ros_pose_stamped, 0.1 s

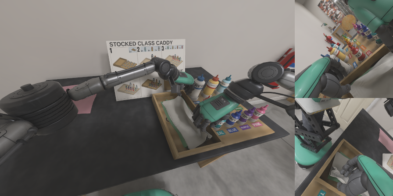R 340 -279 71, 2 -21 -98, -8 97 -21, 21, tips 15 29 125, 21 64 125, 4 65 125, -13 65 122, -28 67 109. L 525 -260 81, 16 -24 -96, -4 97 -25, 21, tips 15 -29 125, 21 -64 125, 4 -65 125, -12 -65 121, -27 -67 109. Base. Head -9 31. Camera 183 -14 400, 71 -13 -69, -15 -99 3
right_pose: {position: {x: 0.3401, y: -0.2790, z: 0.0712}, orientation: {x: -0.042, y: 0.993, z: -0.108, w: 0.007}}
right_gripper: {position: 0.0207}
right_thumb: {thumb_x: 0.0151, thumb_y: 0.0288, thumb_z: 0.1247}
right_index: {index_x: 0.0209, index_y: 0.0644, index_z: 0.1252}
right_middle: {middle_x: 0.0044, middle_y: 0.0646, middle_z: 0.1250}
right_ring: {ring_x: -0.0127, ring_y: 0.0647, ring_z: 0.1218}
right_little: {little_x: -0.0276, little_y: 0.0668, little_z: 0.1090}
left_pose: {position: {x: 0.5247, y: -0.2603, z: 0.0809}, orientation: {x: -0.030, y: 0.989, z: -0.126, w: 0.078}}
left_gripper: {position: 0.0207}
left_thumb: {thumb_x: 0.0146, thumb_y: -0.0288, thumb_z: 0.1247}
left_index: {index_x: 0.0211, index_y: -0.0643, index_z: 0.1251}
left_middle: {middle_x: 0.0043, middle_y: -0.0648, middle_z: 0.1255}
left_ring: {ring_x: -0.0123, ring_y: -0.0646, ring_z: 0.1213}
left_little: {little_x: -0.0275, little_y: -0.0669, little_z: 0.1094}
base: {forward: 0.0000, left: 0.0000, turn_left: 0.000}
head: {pan: -0.152, tilt: 0.549}

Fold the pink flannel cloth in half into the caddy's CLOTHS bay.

right_pose: {position: {x: 0.3394, y: -0.2762, z: 0.0921}, orientation: {x: -0.043, y: 0.993, z: -0.111, w: 0.005}}
right_gripper: {position: 0.0208}
right_thumb: {thumb_x: 0.0146, thumb_y: 0.0285, thumb_z: 0.1244}
right_index: {index_x: 0.0210, index_y: 0.0651, index_z: 0.1253}
right_middle: {middle_x: 0.0044, middle_y: 0.0649, middle_z: 0.1250}
right_ring: {ring_x: -0.0127, ring_y: 0.0644, ring_z: 0.1218}
right_little: {little_x: -0.0272, little_y: 0.0673, little_z: 0.1087}
left_pose: {position: {x: 0.5243, y: -0.2555, z: 0.1007}, orientation: {x: -0.032, y: 0.988, z: -0.129, w: 0.076}}
left_gripper: {position: 0.0211}
left_thumb: {thumb_x: 0.0150, thumb_y: -0.0287, thumb_z: 0.1245}
left_index: {index_x: 0.0211, index_y: -0.0643, index_z: 0.1256}
left_middle: {middle_x: 0.0044, middle_y: -0.0648, middle_z: 0.1255}
left_ring: {ring_x: -0.0124, ring_y: -0.0644, ring_z: 0.1214}
left_little: {little_x: -0.0279, little_y: -0.0663, little_z: 0.1094}
base: {forward: 0.0000, left: 0.0001, turn_left: 0.000}
